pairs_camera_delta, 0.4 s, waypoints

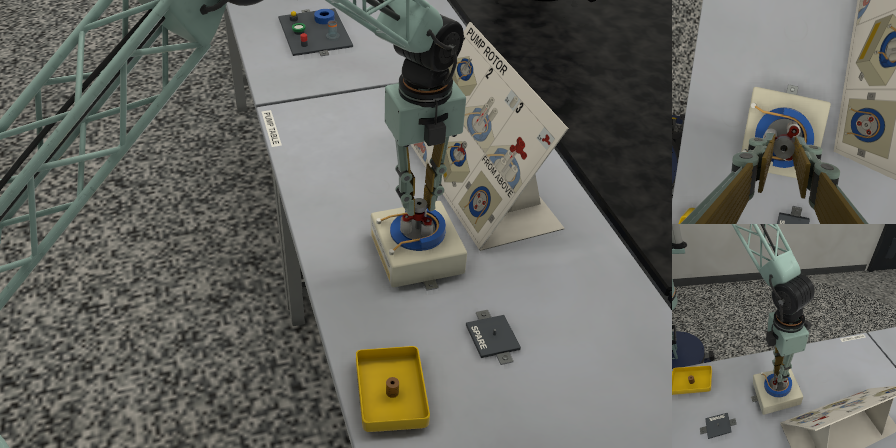R 157 -48 1512, 3 73 68, 96 -22 20, 29. Camera 1140, -3 -73 -68

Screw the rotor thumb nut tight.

position x=+1 y=+0 z=-1 rotation rx=+0.5 ry=+11.7 rz=+10.9 grip=-28
